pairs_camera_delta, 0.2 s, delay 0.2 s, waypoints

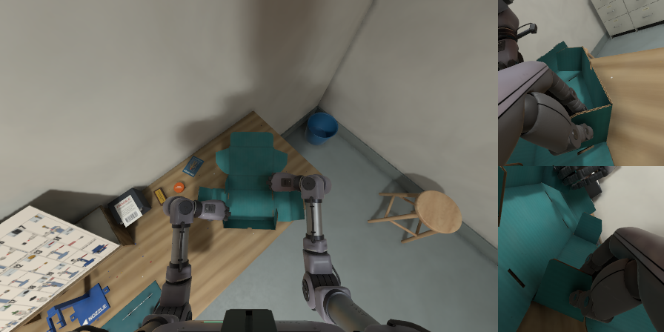R 112 82 809, -20 -2 98, -98 1 -20, 0, tips 15 41 123, 21 53 125, 5 52 126, -11 47 121, -28 49 109. L -111 224 763, 22 39 89, -98 9 20, 0, tips 15 -40 124, 21 -52 125, 5 -51 125, -11 -51 122, -29 -49 110. Base. Head 0 69. Camera 851, 0 -36 -93

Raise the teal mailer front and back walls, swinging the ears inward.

R: position x=-4 y=+22 z=-6 rotation rx=+15.7 ry=-0.4 rz=+0.1 thumb thumb_x=+5 thumb_y=+30 thumb_z=-16 index index_x=-1 index_y=-18 index_z=-9 middle middle_x=+0 middle_y=-12 middle_z=-7 ring ring_x=+0 ring_y=+0 ring_z=+0 little little_x=+0 little_y=+1 little_z=+0 | L: position x=+2 y=-17 z=+15 rotation rx=-5.0 ry=+0.4 rz=+0.9 thumb thumb_x=+5 thumb_y=-33 thumb_z=-17 index index_x=-1 index_y=+16 index_z=-8 middle middle_x=+0 middle_y=+10 middle_z=-6 ring ring_x=+1 ring_y=+7 ring_z=-4 little little_x=+0 little_y=+0 little_z=+0 | base forward=+0 left=+0 turn_left=+0.0 | head pan=-0.1 tilt=+0.0
